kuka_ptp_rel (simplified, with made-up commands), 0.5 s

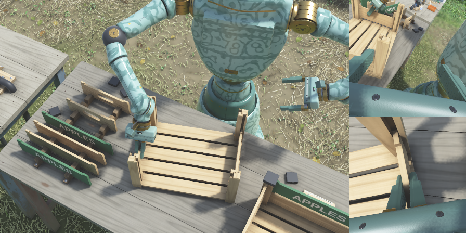R joints 90 46 -105 89 -137 58 39, 619 -276 87, 50 2 -86, 5 -100 0, 8. L joints -6 73 10 125 -60 72 -85, 344 220 271, 4 -95 -31, -99 -8 11, 110. Torso joints 325. Base. Camera 1394 84 1553, -55 -15 -82, -24 97 -2

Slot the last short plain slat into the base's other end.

R: PTP_REL {A1 -0.88, A2 -0.20, A3 0.08, A4 -0.38, A5 -0.66, A6 -0.83, A7 0.66}
R: GRIP(34.5)
L: PTP_REL {A1 0.20, A2 0.04, A3 -0.20, A4 -0.04, A5 0.03, A6 -0.04, A7 0.02}
